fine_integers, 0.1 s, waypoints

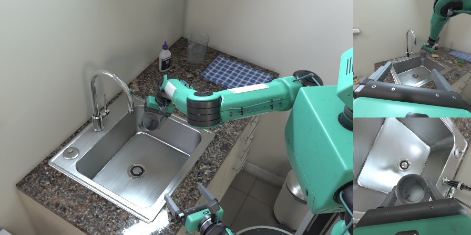R 588 -427 92, 40 10 -91, 92 -1 40, 75. L 520 39 270, 38 -92 -14, -92 -35 -20, 110. Camera 672 631 1207, -13 -69 -71, -99 13 5
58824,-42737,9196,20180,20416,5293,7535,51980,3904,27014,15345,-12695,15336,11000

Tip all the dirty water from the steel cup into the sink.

58568,-42508,8937,17501,20735,4634,6562,51983,3907,27015,15337,-12701,15348,11000
